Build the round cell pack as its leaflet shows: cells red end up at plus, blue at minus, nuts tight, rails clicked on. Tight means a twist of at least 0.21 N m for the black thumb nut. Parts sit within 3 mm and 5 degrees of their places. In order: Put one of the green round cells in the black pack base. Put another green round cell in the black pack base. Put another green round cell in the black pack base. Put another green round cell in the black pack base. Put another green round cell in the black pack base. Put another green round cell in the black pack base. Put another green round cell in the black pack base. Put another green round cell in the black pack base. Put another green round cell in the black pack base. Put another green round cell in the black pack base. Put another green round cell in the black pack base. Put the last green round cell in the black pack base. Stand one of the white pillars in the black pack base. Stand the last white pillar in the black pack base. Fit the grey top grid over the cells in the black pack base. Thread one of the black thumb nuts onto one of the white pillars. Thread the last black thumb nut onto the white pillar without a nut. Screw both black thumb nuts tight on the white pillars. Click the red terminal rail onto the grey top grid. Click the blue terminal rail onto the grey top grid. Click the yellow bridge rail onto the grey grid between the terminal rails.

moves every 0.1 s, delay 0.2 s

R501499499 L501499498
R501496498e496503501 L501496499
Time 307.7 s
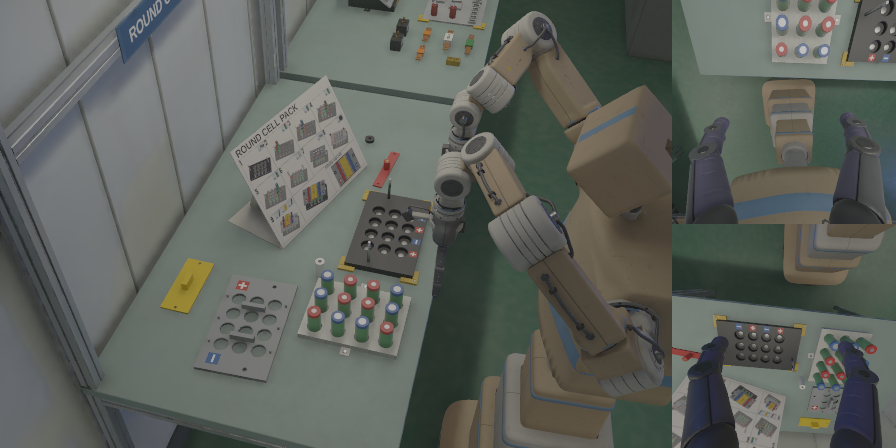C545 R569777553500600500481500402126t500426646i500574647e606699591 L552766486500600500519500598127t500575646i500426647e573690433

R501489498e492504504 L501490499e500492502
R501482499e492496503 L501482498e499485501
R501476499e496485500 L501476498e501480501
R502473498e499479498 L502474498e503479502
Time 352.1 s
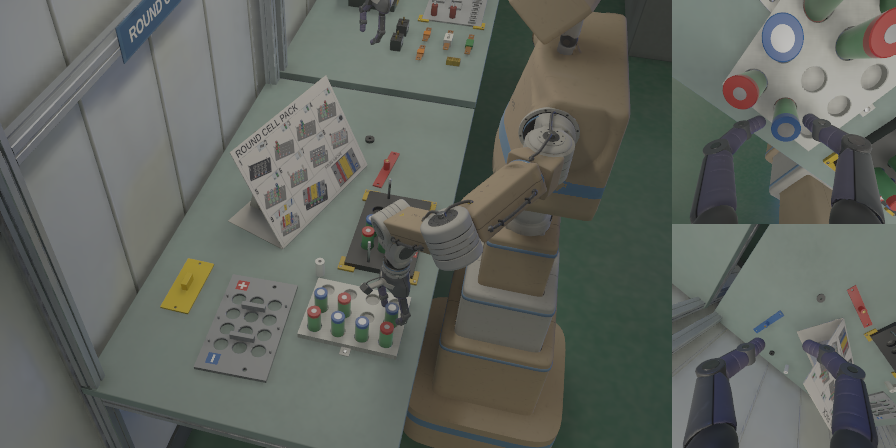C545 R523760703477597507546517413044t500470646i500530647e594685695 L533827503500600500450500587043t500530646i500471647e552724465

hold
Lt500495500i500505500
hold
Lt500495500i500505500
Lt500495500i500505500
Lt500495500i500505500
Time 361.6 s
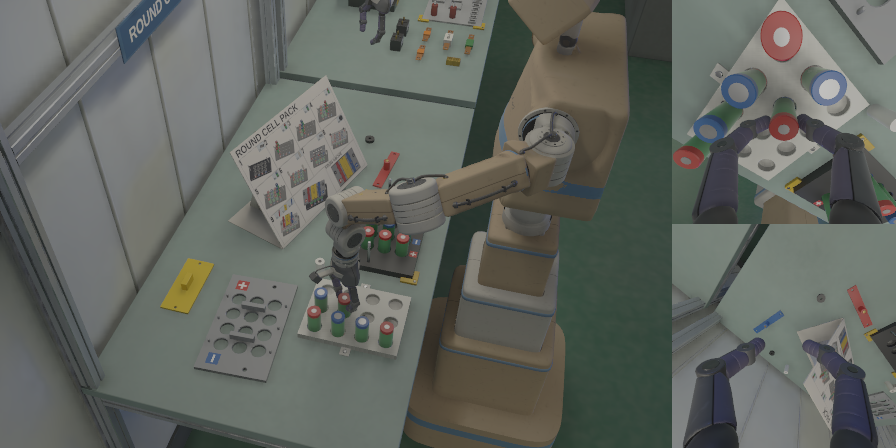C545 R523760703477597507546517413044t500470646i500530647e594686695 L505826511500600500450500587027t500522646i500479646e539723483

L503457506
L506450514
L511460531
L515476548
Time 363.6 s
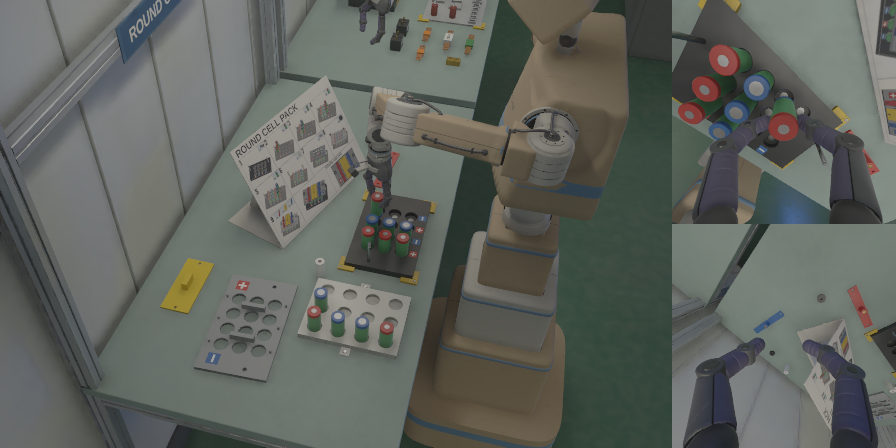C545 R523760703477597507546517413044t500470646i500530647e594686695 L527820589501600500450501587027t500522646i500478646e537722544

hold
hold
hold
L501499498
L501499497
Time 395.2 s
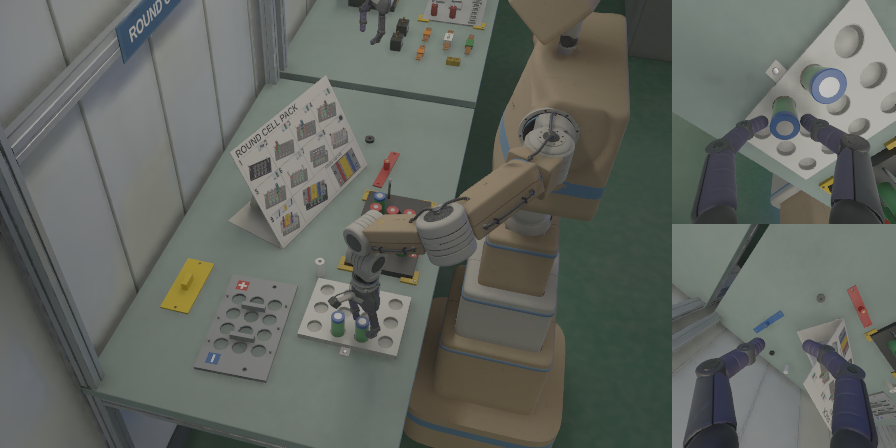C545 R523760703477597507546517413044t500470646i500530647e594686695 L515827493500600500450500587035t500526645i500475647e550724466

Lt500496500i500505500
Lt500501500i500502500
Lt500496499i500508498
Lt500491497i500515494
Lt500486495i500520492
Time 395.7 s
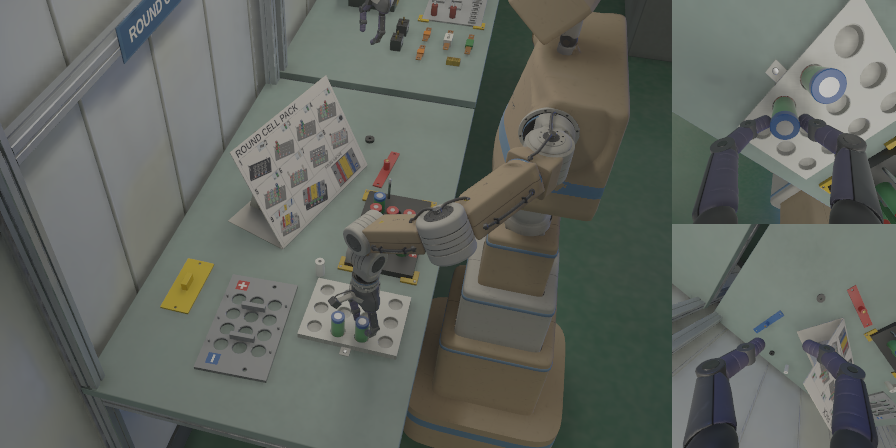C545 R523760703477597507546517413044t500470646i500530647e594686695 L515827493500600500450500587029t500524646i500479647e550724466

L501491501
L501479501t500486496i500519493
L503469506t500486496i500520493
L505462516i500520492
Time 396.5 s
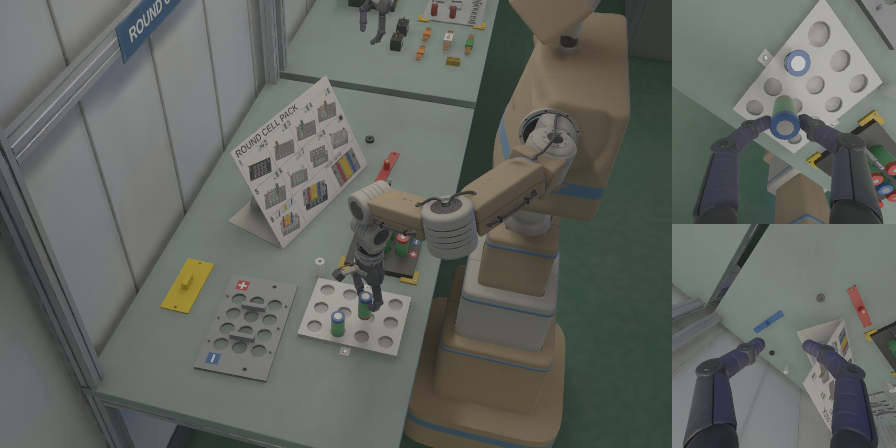C545 R523759702477597507546517413044t500470646i500530647e594686695 L519811509499600500450499587027t500523645i500480646e549718468

L516492558e474493542
L516492557
L517493557
L516493557e483496553
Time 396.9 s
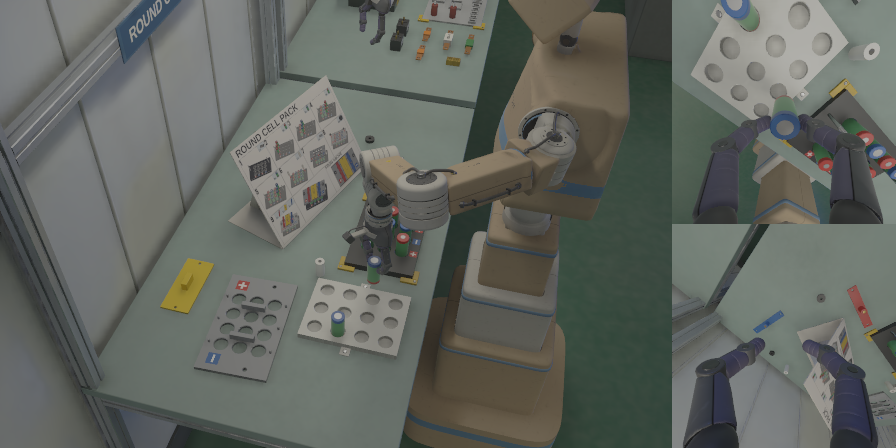C545 R523760703477597507546517413044t500470646i500530647e594686695 L525809534500600500450500587027t500523645i500480646e538716485

L516492557e487489557
L515492556e492491557
L515492556e496495555
L516492556e502492558
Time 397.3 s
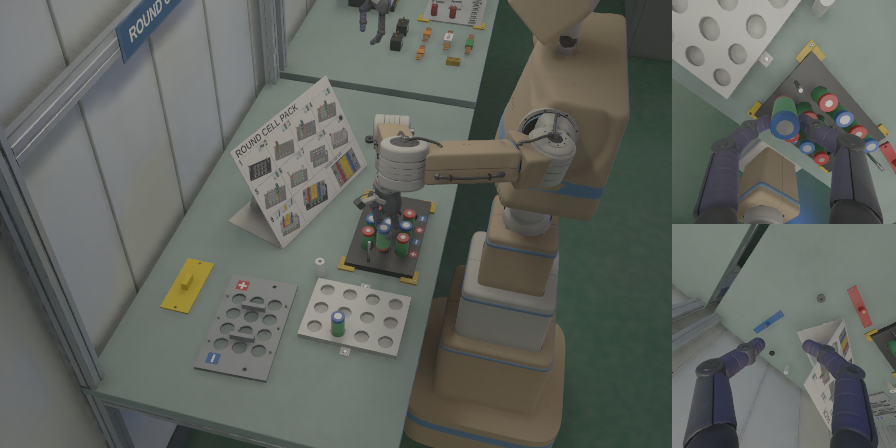C545 R523760703477597507546517413044t500470646i500530647e594686695 L531806556500600500450500587027t500523645i500480646e532712509

L516492556e506491556
L515492554e511496554
L515495555
L515500553
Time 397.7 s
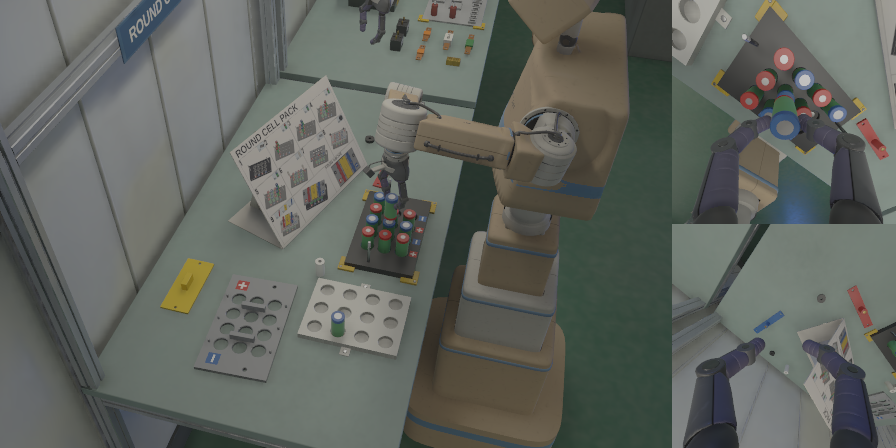C545 R523760703477597507546517413044t500470646i500530647e594686695 L537804581500600500450500587027t500523645i500480646e534709533

L511516538
L506537516
L501542502
L500533497
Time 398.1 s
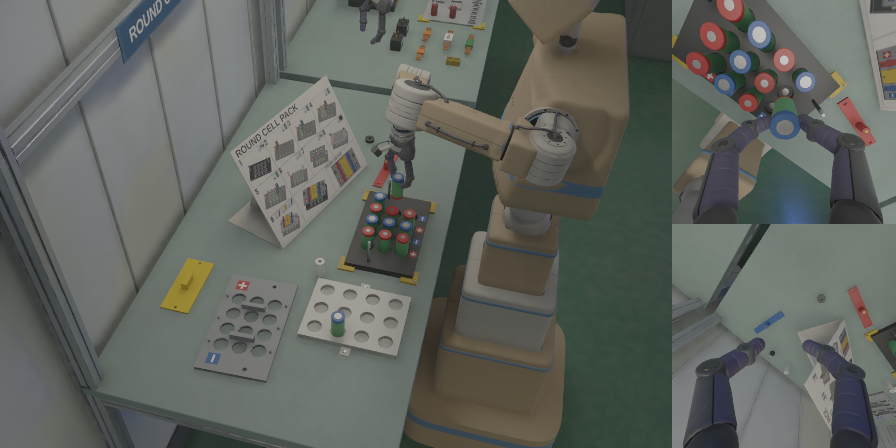C545 R523760703477597507546517413044t500470646i500530647e594686695 L542814598500600499450501587027t500523645i500480646e540716550

L500518497
hold
L501500498
hold
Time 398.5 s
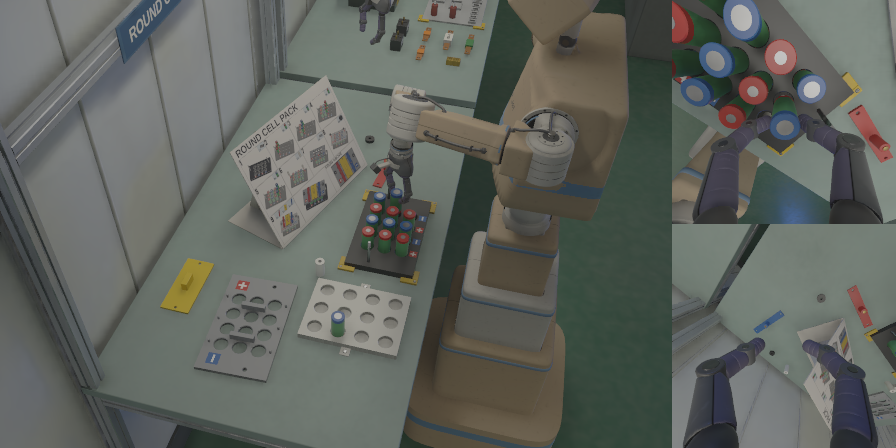C545 R523760703477597507546517413044t500470646i500530647e594686695 L541821598500600500450500587027t500523645i500480646e541723551

hold
hold
hold
L501498497
L501498496
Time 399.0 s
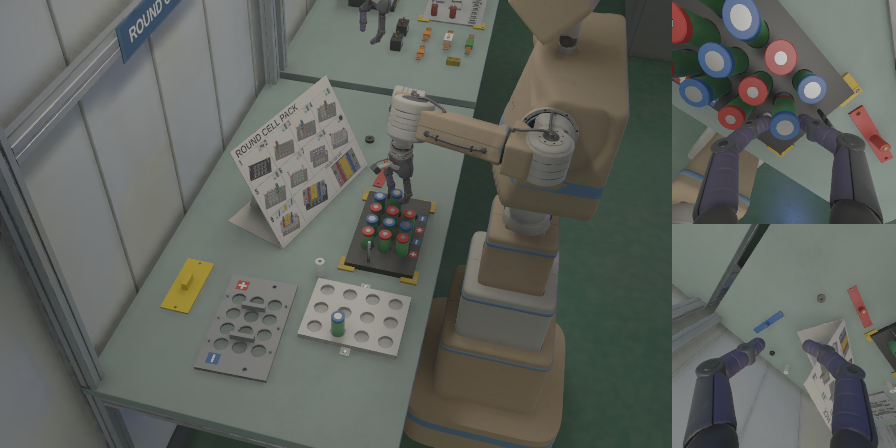C545 R523760703477597507546517413044t500470646i500530647e594686695 L541821597500600500450500587027t500523645i500480646e540723551

hold
hold
L501503499
L501508500
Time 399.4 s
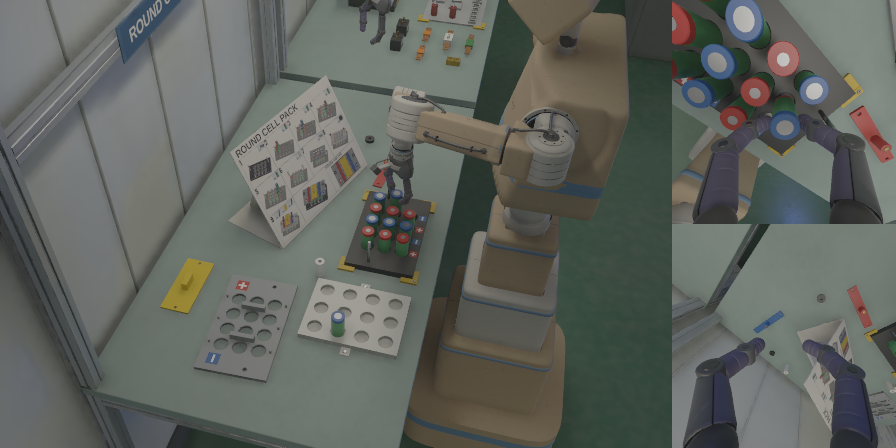C545 R523760703477597507546517413044t500470646i500530647e594686695 L541821597500600500450500587027t500523645i500480646e540723550

L501511500
L501510499
L501506498
hold
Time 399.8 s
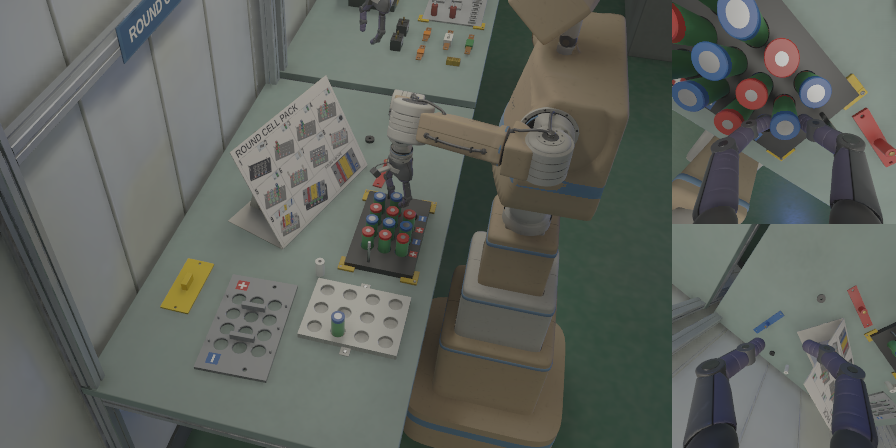C545 R523760703477597507546517413044t500470646i500530647e594686695 L541826597500600500450500587027t500523645i500480646e541727552

hold
hold
L501498499t500493498i500511497
L501495499t500501500i500501500
L501487499t500502500i500498500
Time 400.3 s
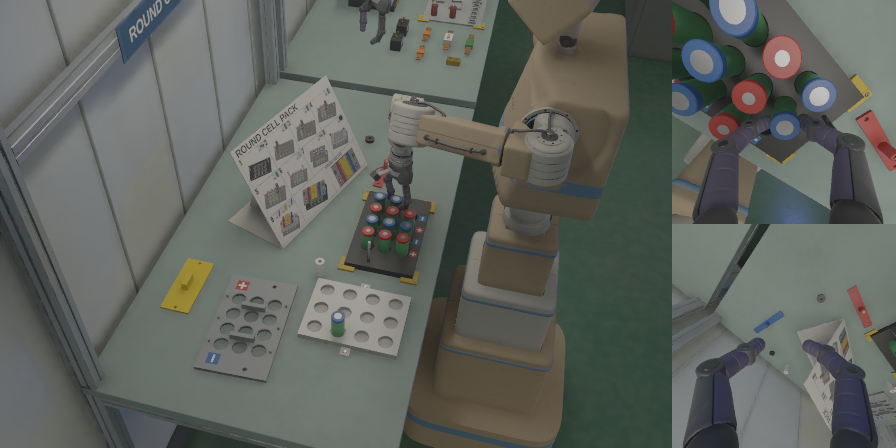C545 R523760703477597507546517413044t500470646i500530647e594686695 L541827597500600500450500587027t500523645i500480646e541727551

L500477497t500504500i500496500
L496469487t500506500i500492500
L491468474t500505500
L485479459
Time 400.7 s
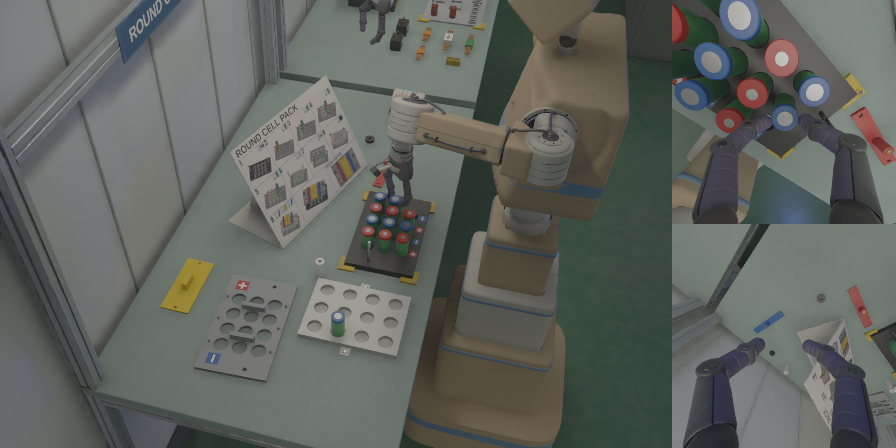C545 R523760703477597507546517413044t500470646i500530647e594686695 L541818595499600500450499587035t500527646i500476647e539721548

L480492447
L478498441
L477499441
L478499442
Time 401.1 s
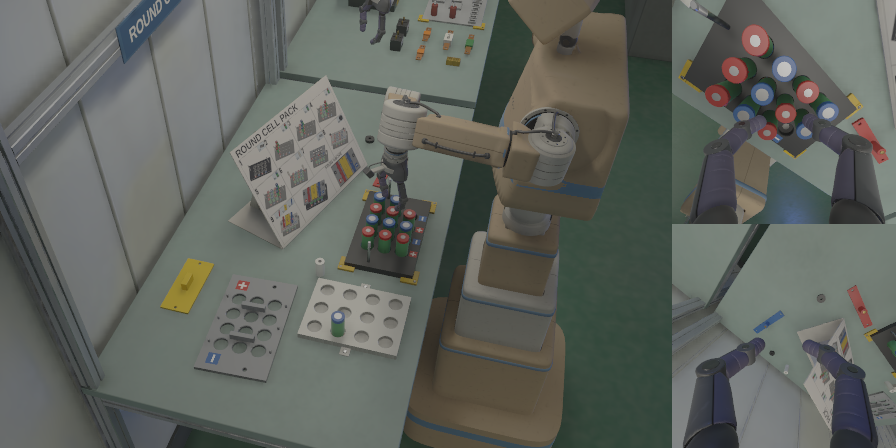C545 R523760703477597507546517413044t500470646i500530647e594686695 L532813574499600501450499587043t500530646i500471647e532716527

L478498441
L478499442
L478499442
L477498442
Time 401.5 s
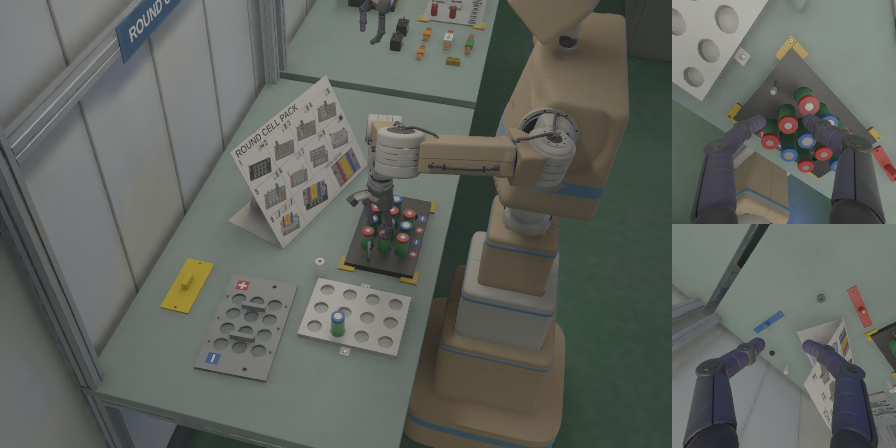C545 R523760703477597507546517413044t500470646i500530647e595686695 L523813552500600501450499587043t500530646i500471647e532714504

L477498442
L478499442
L477499442
L478498442
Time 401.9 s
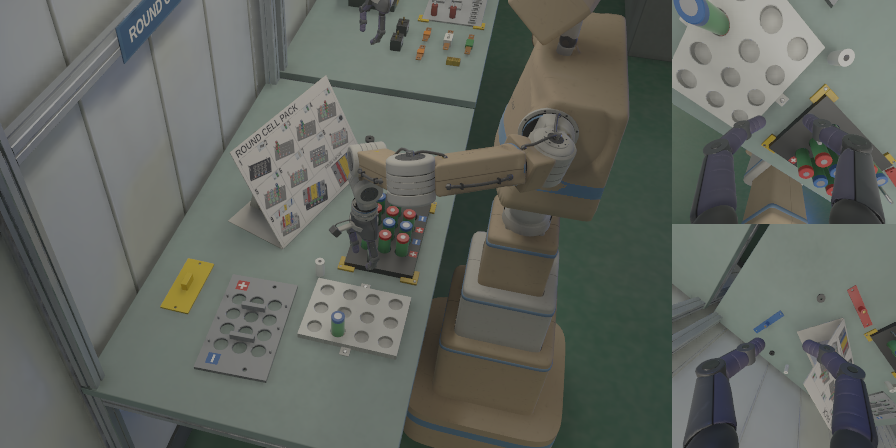C545 R523760703477597507546517413044t500470646i500530647e594686695 L512813524500600501450499587043t500530646i500471647e538714485

L479501445
L483514456e504517492
L489528470e498524500
L496531485e496522506
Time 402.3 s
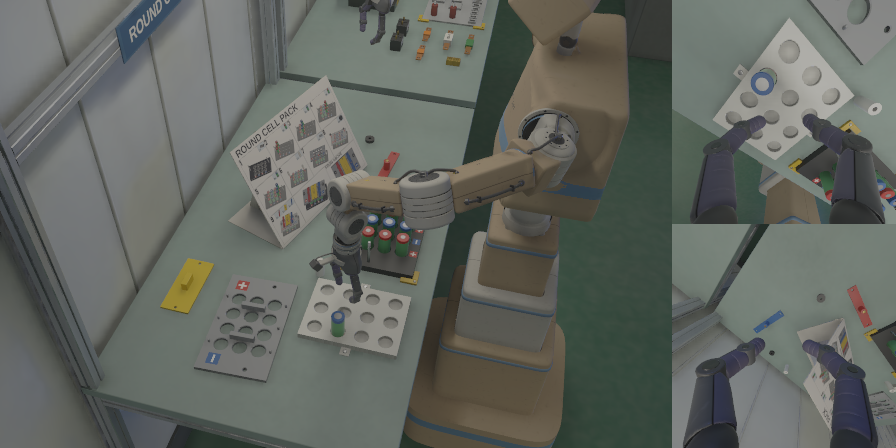C545 R523759703477597507546517413044t500470646i500530647e594686695 L503814503500600501450499587043t500530646i500471647e542717476

L499526497
L501514501
hold
hold
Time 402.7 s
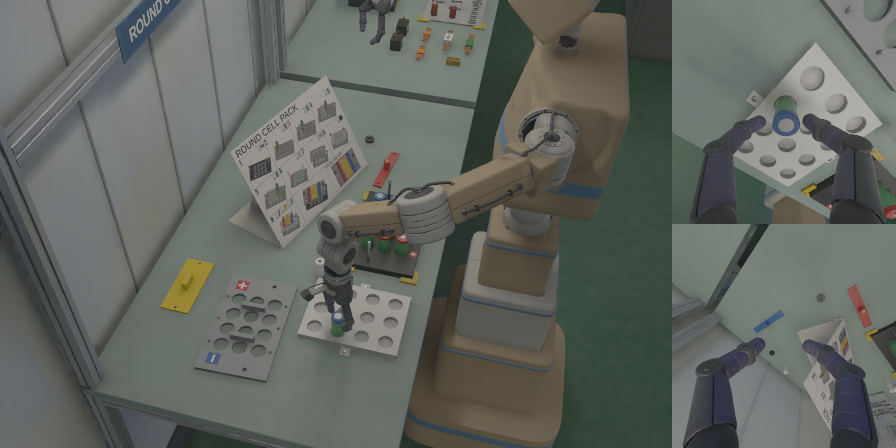C545 R523760702477597507546517413044t500470646i500530647e594686695 L501827496501600500450500587043t500530646i500471647e541724478

hold
hold
hold
L502499502
L502498503
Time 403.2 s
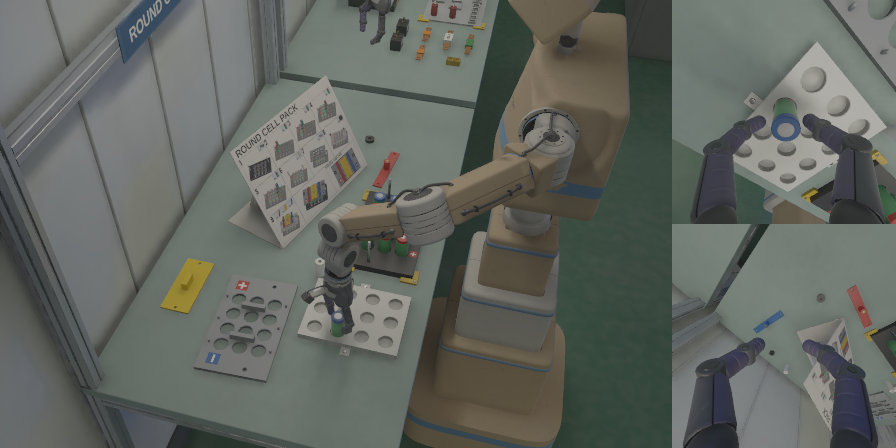C545 R523760703477597507546517413044t500470646i500530647e594686695 L501827497500600500450500587043t500530646i500471647e541724478

L502498502
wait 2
Lt500496501i500506500
hold
Lt500495500
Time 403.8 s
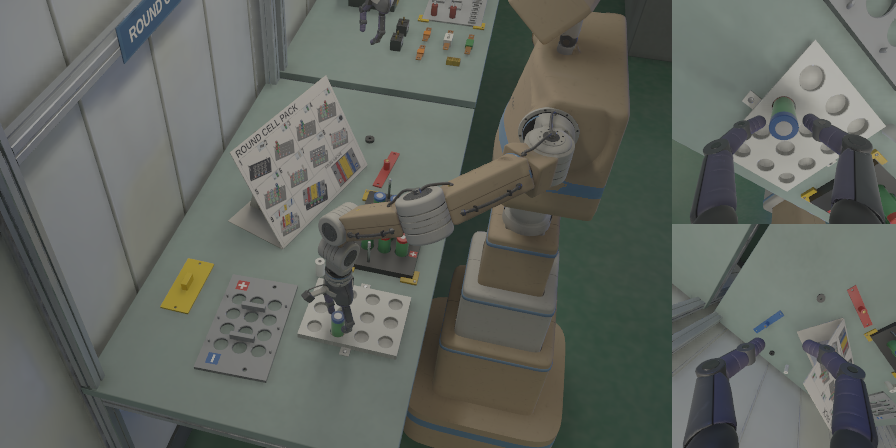C545 R523760703477597507546517413044t500470646i500530647e594686695 L501827497500600500450500587042t500529646i500471647e541724478

Lt500494500i500506500
Lt500494500i500506500
Lt500495500i500502500
Lt500496499i500507498
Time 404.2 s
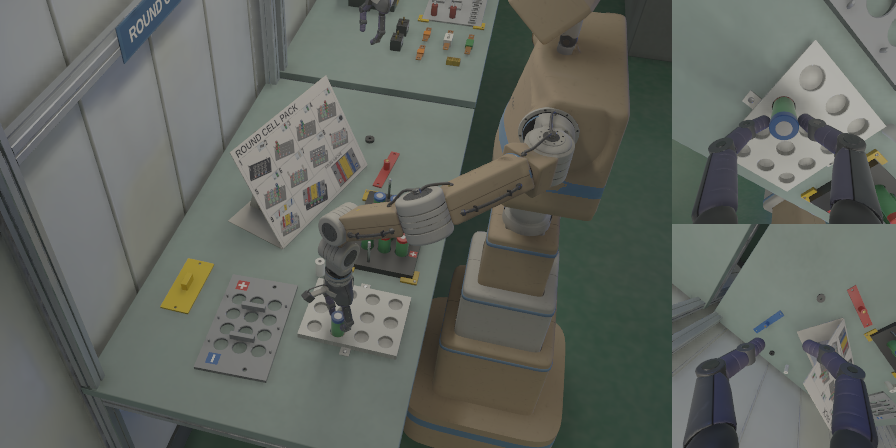C545 R523760703477597507546517413044t500470646i500530647e594686695 L501827497500600500450500587030t500523647i500477647e541724478

Lt500491496i500516494
Lt500485494i500524490
Lt500485494i500524490
L501494500t500484494
L501483501
L505475506
L513474522t500486495i500521492
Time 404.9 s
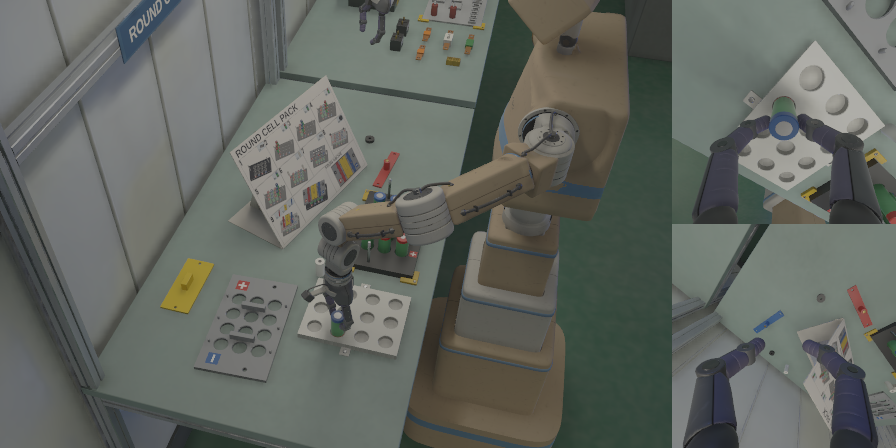C545 R523760702477597507546517413044t500470646i500530647e594686695 L501823498500600500450500587027t500522646i500479646e542722477

L521479538t500485494i500523491
L526483547
L529485552
L529486552
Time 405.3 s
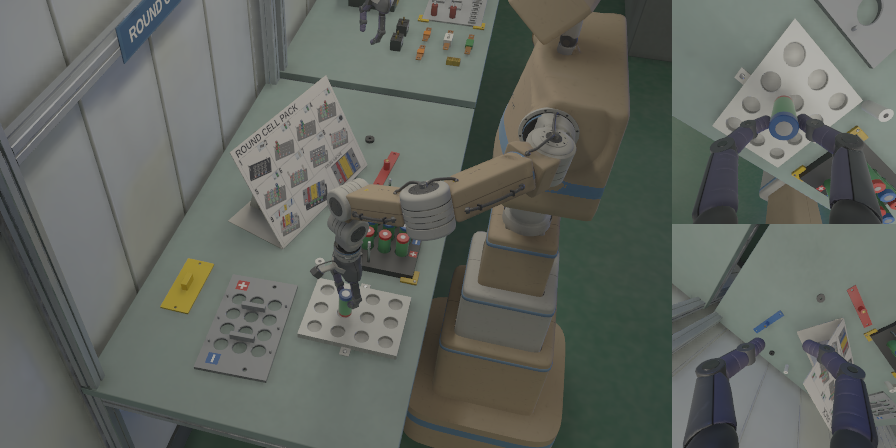C545 R523759703477597507546517413044t500470646i500530647e594686695 L509815511499600500450499587027t500522646i500479646e542718478

L528486551
L528486551e486494535
L529487551e486492539
L529487550500500499500e488492543
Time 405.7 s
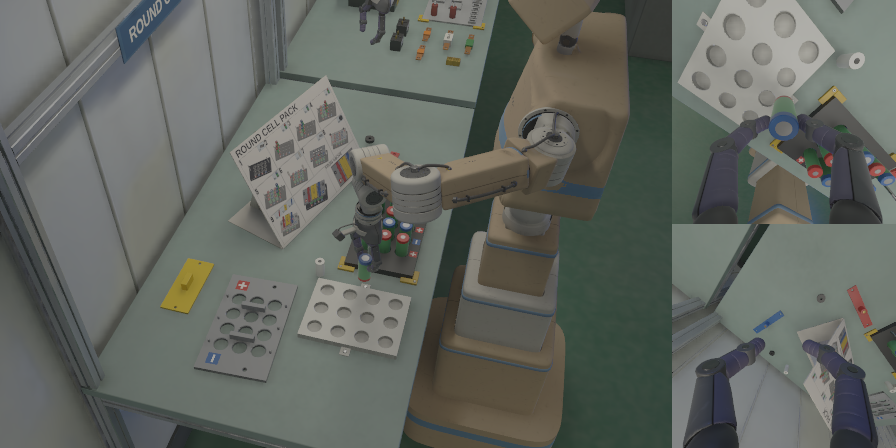C545 R523760703477597507546517413044t500470646i500530647e594686695 L520810534499600500450500587027t500522646i500479646e536716489

L529486551e491487550
L528486550e494487550
L528486551e497491550
L529486551e503487555
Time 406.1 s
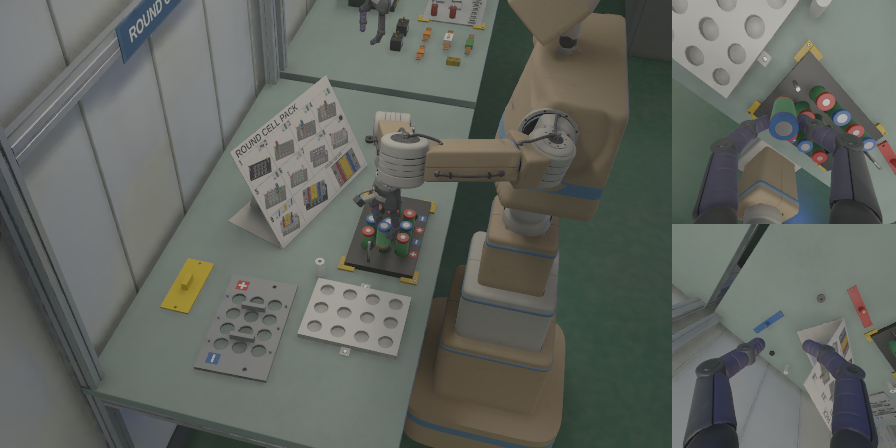C545 R523760703477597507546517413044t500470646i500530647e594686695 L532805556500600499450500587027t500522646i500479646e532711509

L528487549e508485554
L528487550
L528492548
L525507543
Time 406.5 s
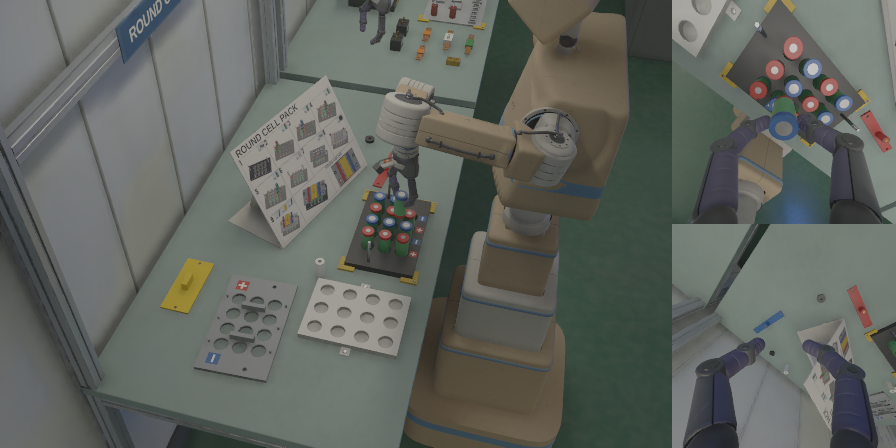C545 R523760703477597507546517413044t500470646i500530647e594686695 L546799582500600500450500587027t500522646i500479646e535705533

L520524534
L511539518
L504545505
L500538498
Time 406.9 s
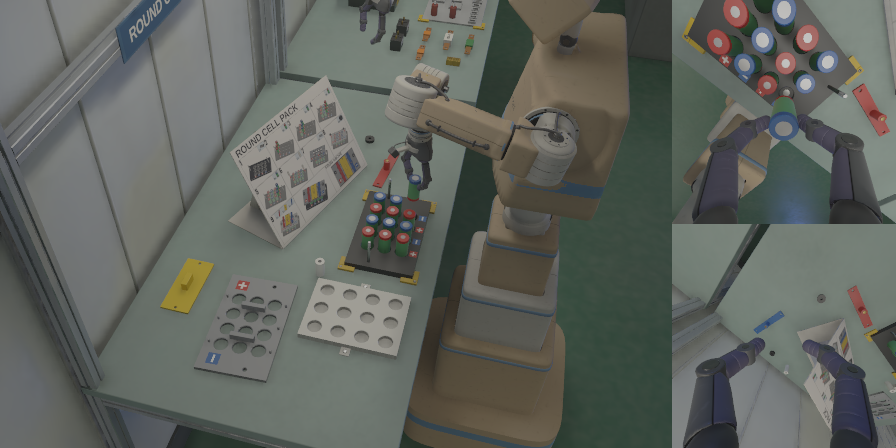C545 R523760703477597507546517413044t500470646i500530647e594686695 L553812595501600499450501587027t500522646i500479646e540714549

L500524497
L500510498
hold
L501499498
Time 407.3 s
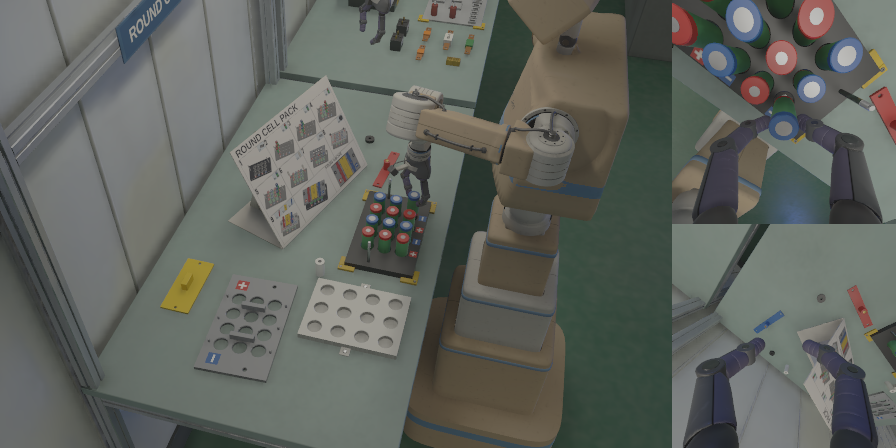C545 R523760703477597507546517413044t500470646i500530647e594686695 L552821594500600500450500587027t500522646i500479646e540722551

hold
L500500498
L500504499
L501508500
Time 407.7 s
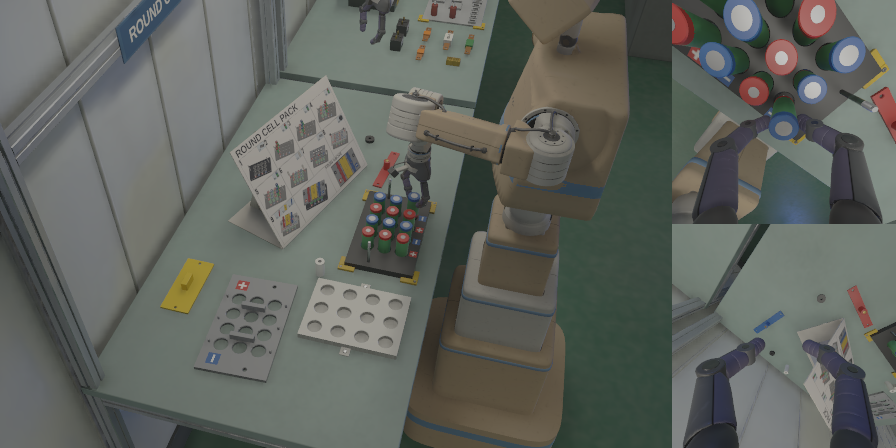C545 R523760703477597507546517413044t500470646i500530647e594686695 L552822594500600500450500587027t500522646i500479646e540723551

L501510500
L501509499
L501505499
hold
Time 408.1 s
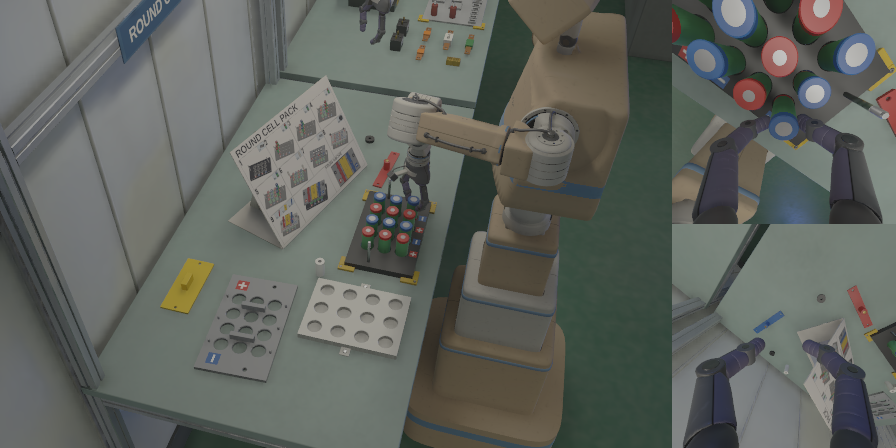C545 R523760703477597507546517413044t500470646i500530647e594686695 L552826595500600500450500587027t500522646i500479646e541726552

hold
hold
hold
L501499498
L501499497
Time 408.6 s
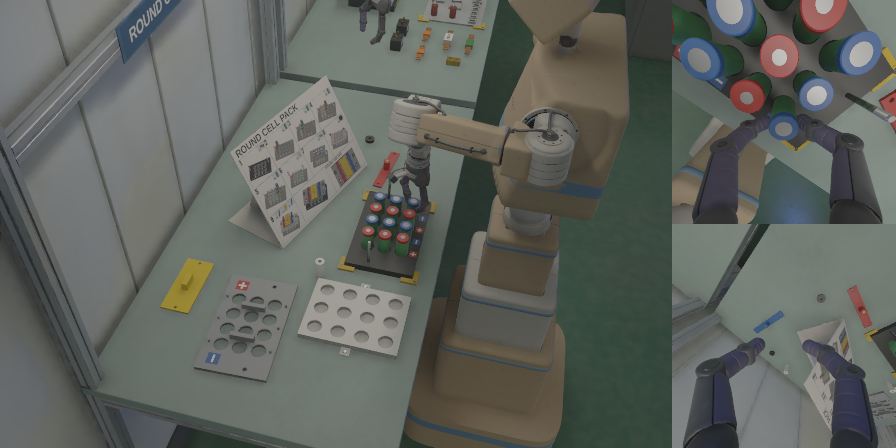C545 R523760703477597507546517413044t500470646i500530647e594686695 L552827595500600500450500587027t500521646i500479646e541726552

hold
hold
Lt500486495i500521492
L501497498t500494498i500510497
L501493498t500501500i500499500
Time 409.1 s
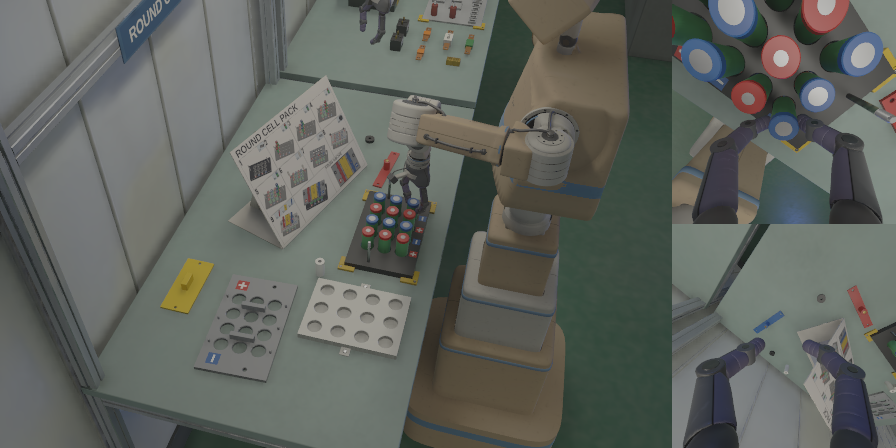C545 R523760703477597507546517413044t500470646i500530647e594686695 L552827594500600500450500587027t500522646i500479646e541726551

L500486499t500503500i500497500
L498473498500499500500t500504500i500496500
L493462496500495499500t500507500i500493500
L478468490501484498500t500505500i500494500
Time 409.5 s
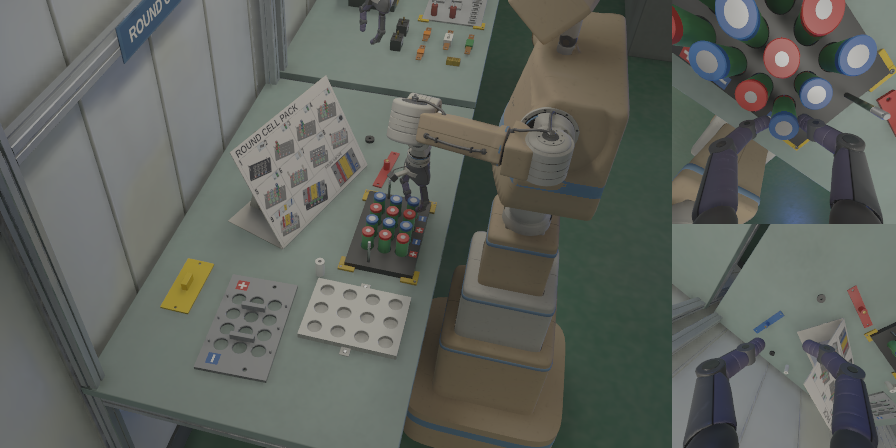C545 R523760703477597507546517413044t500470646i500530647e594686695 L552821594500600500450500586033t500525646i500476647e540722550

L464482484502474497500i500496500
L457492481502469497500i500499500
L456497479503467497500
L459499479503468498500
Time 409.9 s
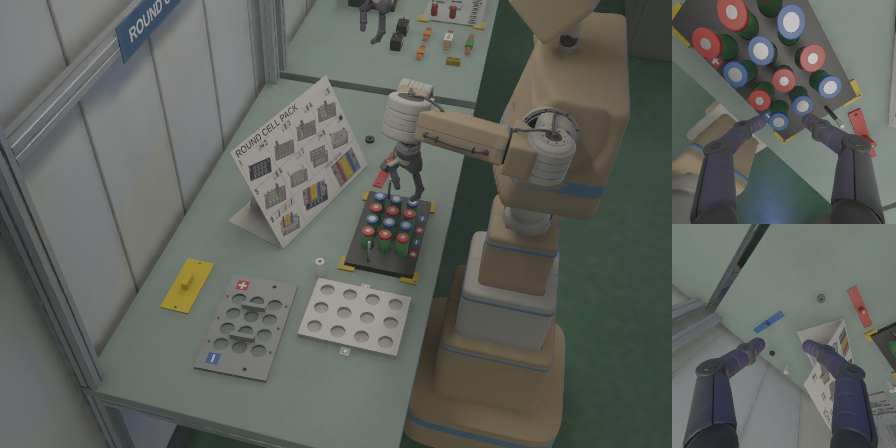C545 R523760703477597507546517413044t500470646i500530647e594686695 L541811590503600503428500569043t500530646i500470647e535717538

L462499477503468499500
L464499475504468500500
L464499473504468500500
L466499471504468500500
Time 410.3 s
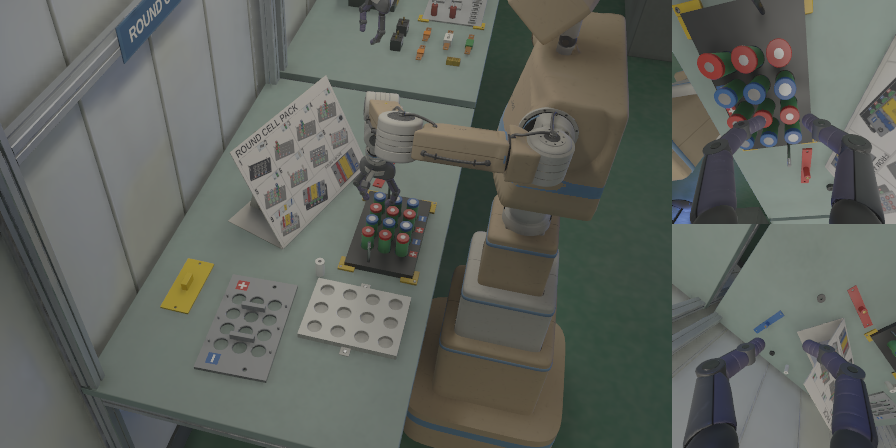C545 R523760703477597507546517413044t500470646i500530647e595686695 L520811579502599510402500521043t500530646i500470647e532720524

L468499468504468501500
L472498466504468501500
L473499464504468502500
L475499462504468502500
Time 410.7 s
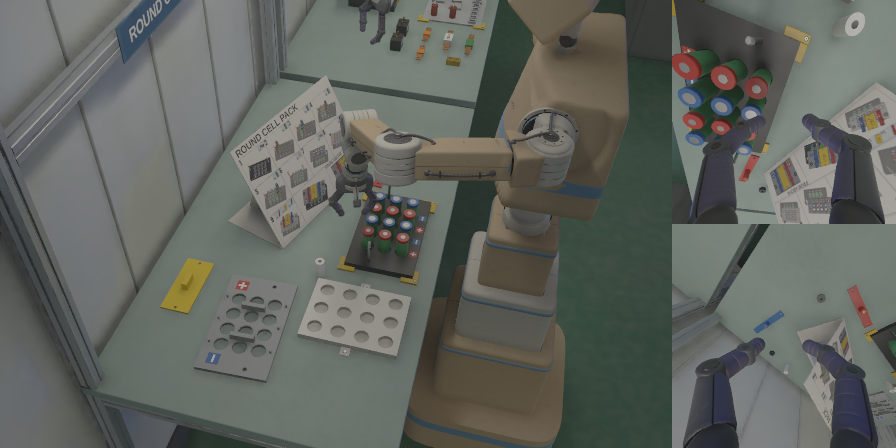C545 R523760703477597507546517413044t500470646i500530647e595686695 L507811568497599515402500478043t500530646i500470647e531722510

L478501461503469502500
L481510462503470503500
L483520466502474503500
L490524478501484502500
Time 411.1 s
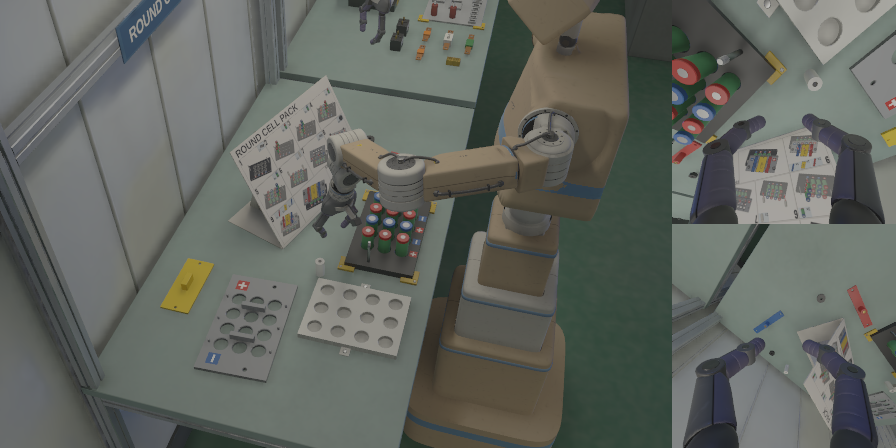C545 R523760703477597507546517413044t500470646i500530647e595686695 L496812552487598516423500436043t500530646i500470647e534726496

L497521491500493501500
L501512498500498501500
L501503500
hold
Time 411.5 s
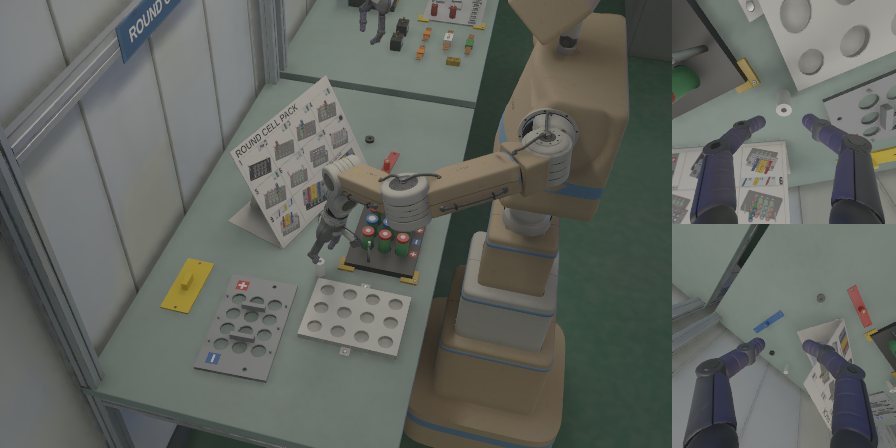C545 R523760703477597507546517413044t500470646i500530647e594686695 L492822544482597514439500421043t500530646i500470647e535731494

hold
hold
hold
L502498501
hold
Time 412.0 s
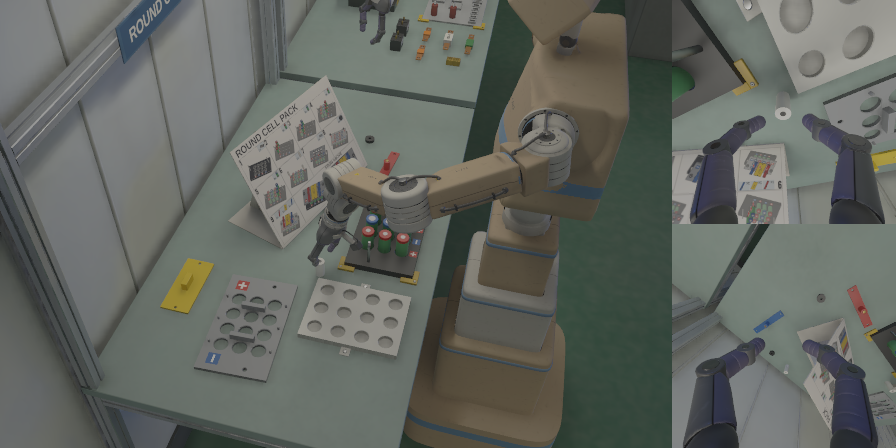C545 R523760703477597507546517413044t500470646i500530647e594686695 L492823544481597514439500421043t500530646i500470647e535731494

hold
hold
L500506501t500498500i500503499
L499514502t500493499i500511498e498506511
L498518502t500498500i500504499
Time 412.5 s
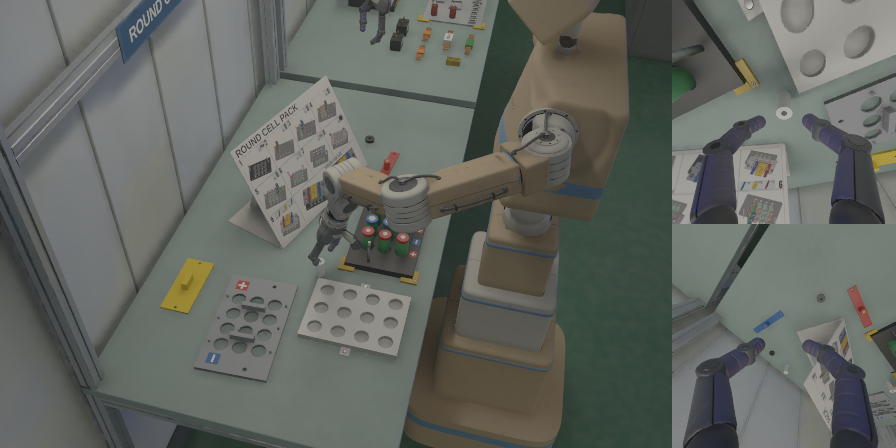C545 R523760703477597507546517413044t500470646i500530647e594686695 L492824544481597514438500421042t500529646i500471647e535732495

L498519502t500492498i500512497
L499516501t500501501i500497501
L499511502501499501500
L500505501
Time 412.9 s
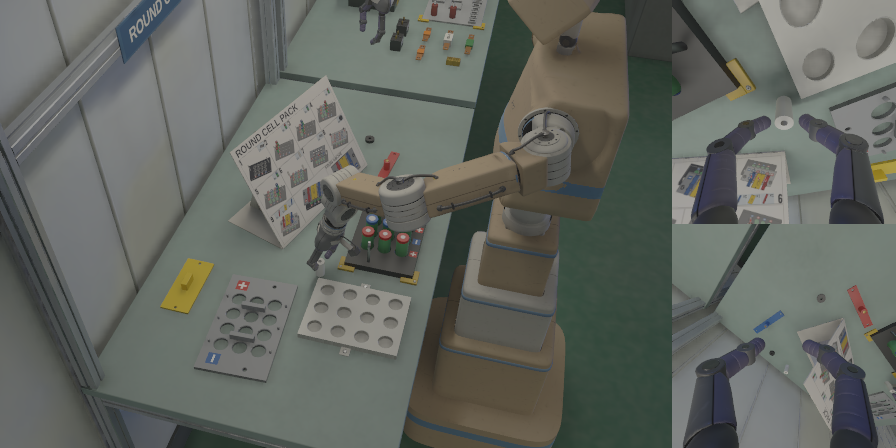C545 R523760703477597507546517413044t500470646i500530647e594686695 L491832545481597514438500421026t500523645i500480645e535736499

hold
hold
Lt500495500i500504500
hold
Lt500494500i500504500
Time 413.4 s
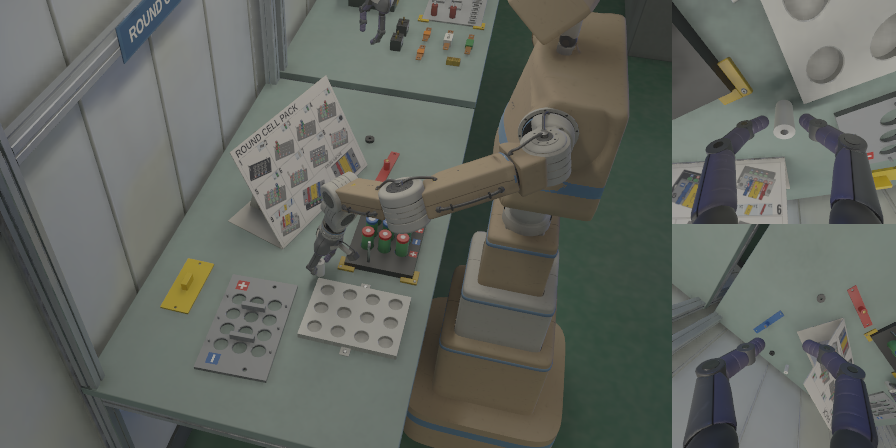C545 R523760703477597507546517413044t500470646i500530647e594686695 L490834546481597515439500421034t500525646i500475646e535737499

Lt500494500i500504500
Lt500495500i500504500
Lt500494500i500504500
Lt500499500i500501500
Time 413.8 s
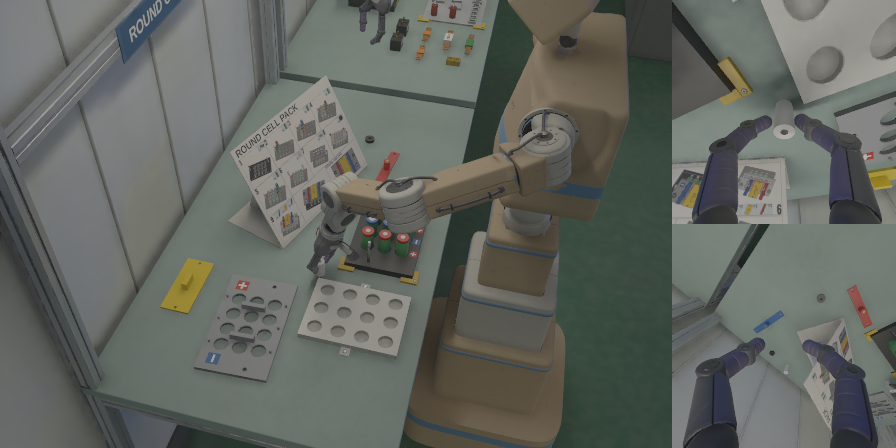C545 R523760703477597507546517413044t500470646i500530647e594686695 L490834546481597515439500421023t500518646i500479646e535737499

Lt500494497i500508497
Lt500489495i500517494
Lt500485493i500523490
L502496499i500522491
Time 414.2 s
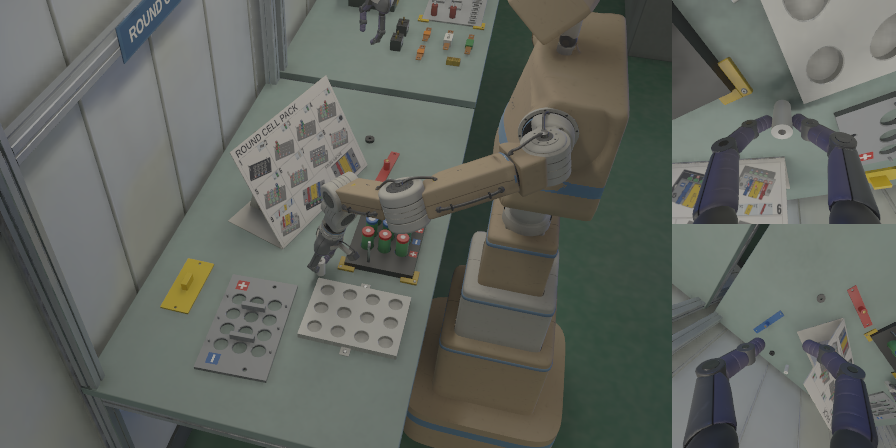C545 R523760703477597507546517413044t500470646i500530647e594686695 L490834546481597515439500421019t500516646i500481646e535737499

L502486500500501500500t500486494i500522491
L502475505500502500500
L507472523500506500500
L514476543500511500500
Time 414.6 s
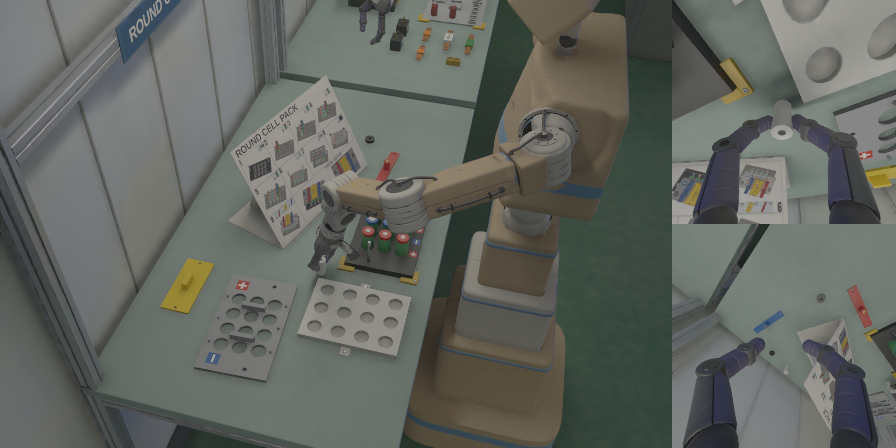C545 R523760703477597507546517413044t500470646i500530647e594686695 L490830546481597515438500421017t500515645i500482646e535734498

L518482554499515500500
L521485558499517500500
L525487556500517499500e497493543
L529487553500517499500e500492541
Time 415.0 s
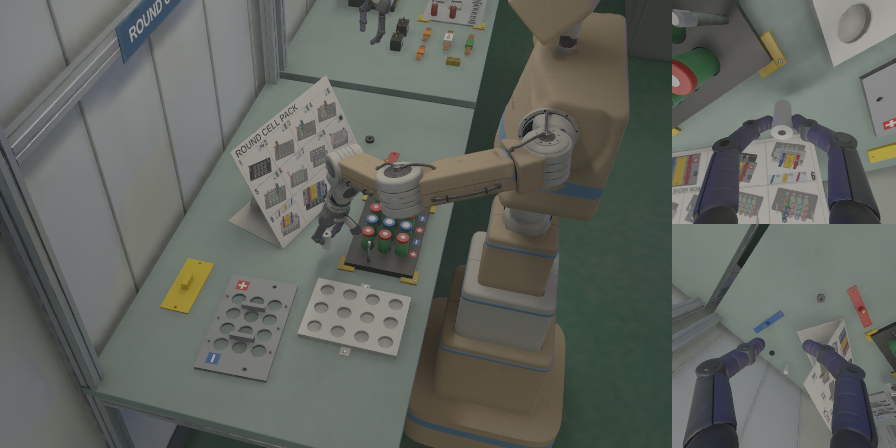C545 R523760703477597507546517413044t500470646i500530647e594686695 L497821568484597518423499436017t500515645i500482646e532731511

L535487550500517500500e502494539
L538487547501516500500e504495534
L542487544501516500500
L544488539500516500500
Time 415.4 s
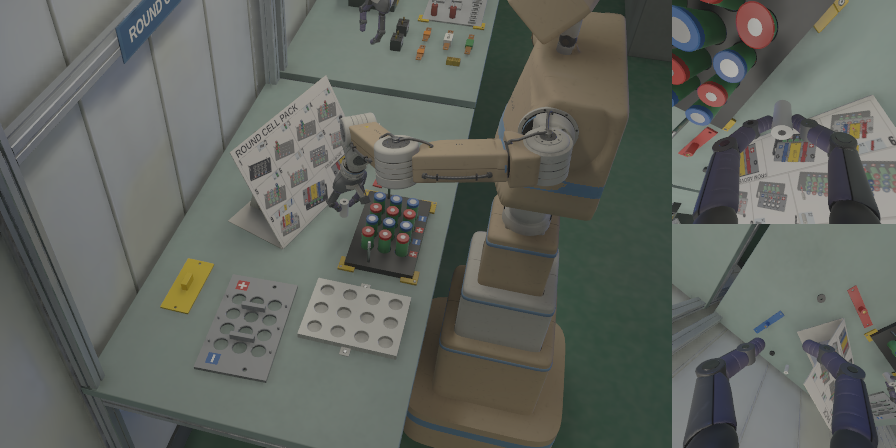C545 R523760703477597507546517413044t500470646i500530647e595686695 L509816589489597521411500455017t500515645i500482646e533728527

L547488536500516500500
L546488531500515500500
L538490524500512499500
L526494515500508499500
